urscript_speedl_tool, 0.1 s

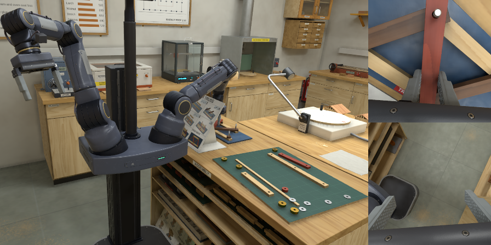R -422 234 892, 36 91 -20, -48 0 -88, 110. L 235 627 1804, 1 100 0, 90 -1 -43, 25. Base. Camera 675, 1 33 94, 100 -4 0

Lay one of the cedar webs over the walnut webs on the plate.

speedl(in_tool([0.000, 0.000, 0.000, 0.00, 0.00, 0.00]), a=5) # right
rq_move(0) # right
speedl(in_tool([0.000, 0.000, 0.000, 0.00, 0.00, 0.00]), a=5) # left
rq_move(172) # left
set_base([0.000, 0.000, 0.00])
